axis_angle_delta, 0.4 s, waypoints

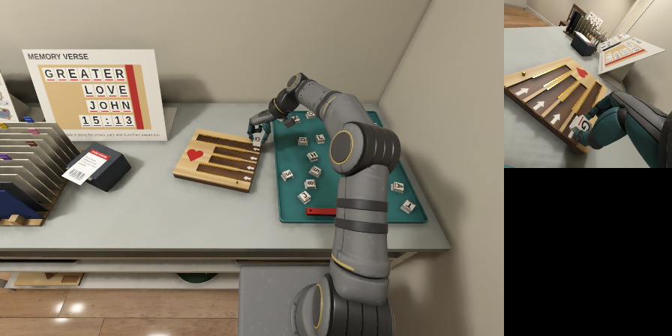R 563 137 70, -15 3 -99, 26 97 -1, 11, tips 13 24 104, 13 57 105, 6 37 53. Base. Head 0 53. Camera 15 159 633, 61 0 -80, 0 -100 0

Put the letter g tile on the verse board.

position: -0.1 0.5 -0.5; rotation: 0.14 0.42 0.90 0.8; gripper: 0.0; thumb: 0.1 1.2 -0.3; index: 0.2 -1.1 -0.3; middle: 0.0 0.0 0.0
base: 0.0 0.0 0.0
